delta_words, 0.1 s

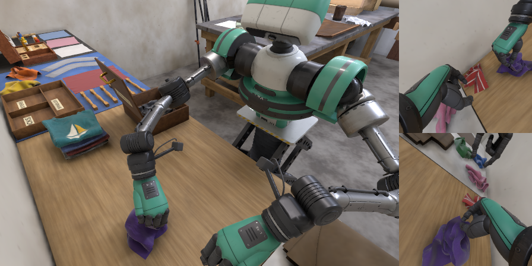R -111 558 315, -11 99 -6, 47 0 -88, 0, tips 16 38 123, 19 53 124, 6 46 61, -10 44 55, -22 43 50. L 39 476 194, -29 96 2, 88 25 41, 21, tips 15 -23 124, 15 -73 126, 6 -44 74, -10 -40 66, -22 -39 60. Base. Camera 641, 0 63 78, 100 0 0

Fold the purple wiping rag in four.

R left 3 up 27 away 16 tipnear 1 tipright 1t501520492i501481491m500500500r500500501l500500500 L right 0 open 1t500500500i500500500m500500499r500500500l500500499 B500500500
